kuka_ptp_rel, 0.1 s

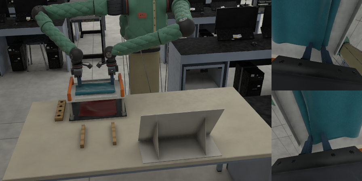R joints 92 86 -117 122 76 -69 -52, 533 -525 164, 0 0 -100, 100 1 0, 28. L joints 87 -4 -109 99 83 -71 15, 531 -307 164, 0 0 -100, -100 -1 0, 28. Torso joints 830. Base. Camera 2353 -319 1029, -88 8 -46, 11 99 -2

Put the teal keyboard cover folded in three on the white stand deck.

R: PTP_REL {A1 0.18, A2 0.12, A3 0.24, A4 0.12, A5 0.26, A6 -0.36, A7 -0.10}
L: PTP_REL {A1 0.16, A2 0.02, A3 0.20, A4 0.07, A5 0.21, A6 -0.18, A7 -0.03}
